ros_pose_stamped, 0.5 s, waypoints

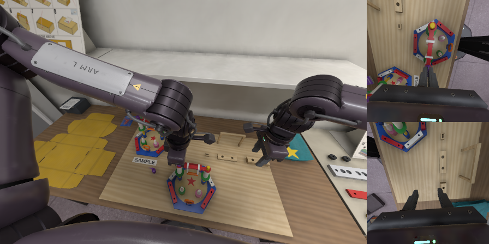R 398 -234 189, 0 0 -100, 100 0 0, 50. L 331 56 201, 1 0 -100, -100 0 -1, 2. Base. Camera 129 11 621, 68 11 -72, 16 -99 0
right_pose: {position: {x: 0.3984, y: -0.2343, z: 0.1893}, orientation: {x: -0.707, y: -0.707, z: 0.001, w: 0.002}}
right_gripper: {position: 0.0496}
left_pose: {position: {x: 0.3309, y: 0.0562, z: 0.2008}, orientation: {x: -0.708, y: 0.706, z: -0.004, w: 0.002}}
left_gripper: {position: 0.0024}
base: {forward: 0.0000, left: 0.0000, turn_left: 0.000}

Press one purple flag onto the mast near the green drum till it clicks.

right_pose: {position: {x: 0.4000, y: -0.2339, z: 0.1895}, orientation: {x: -0.707, y: -0.707, z: 0.002, w: 0.002}}
left_pose: {position: {x: 0.3301, y: 0.0589, z: 0.2007}, orientation: {x: -0.707, y: 0.707, z: -0.001, w: 0.001}}
left_gripper: {position: 0.0000}
base: {forward: 0.0001, left: 0.0000, turn_left: 0.000}
